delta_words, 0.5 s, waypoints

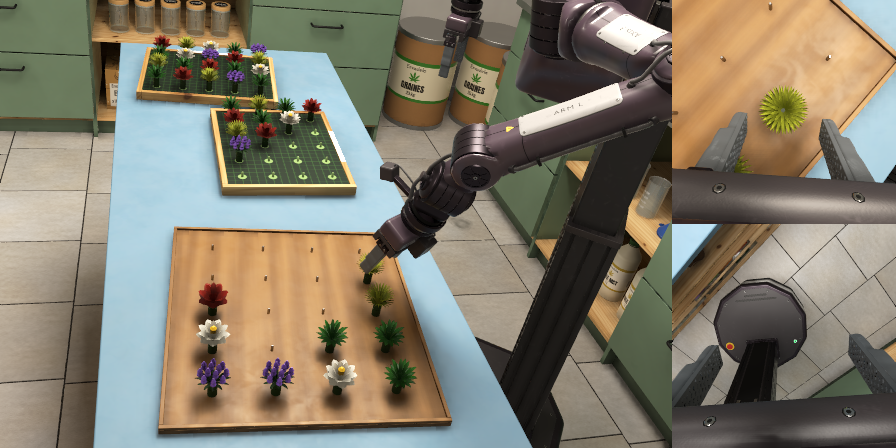R 354 575 1514, 0 100 0, 42 0 91, 110. L 180 704 918, -29 91 30, 71 -1 70, 62. Base. Camera 780, 8 57 82, 99 -14 0

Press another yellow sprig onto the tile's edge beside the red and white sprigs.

R left 1 L left 15 down 34 away 13 tipaway 0 B500500500
